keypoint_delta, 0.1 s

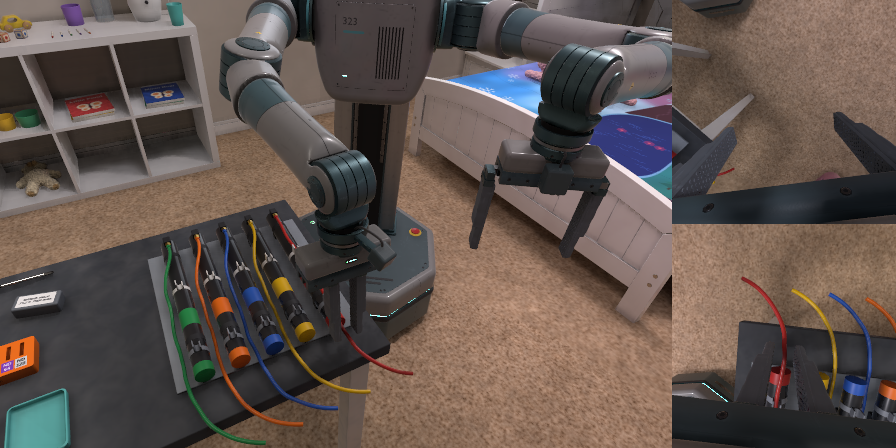R 23 555 431, 5 99 -9, -90 0 -44, 26. L 294 442 509, 0 100 0, 99 0 -13, 128. Camera 1325, 1 63 78, 100 -1 0

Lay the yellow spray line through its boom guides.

R474480495503498491503498491 L500500500500500500500500500
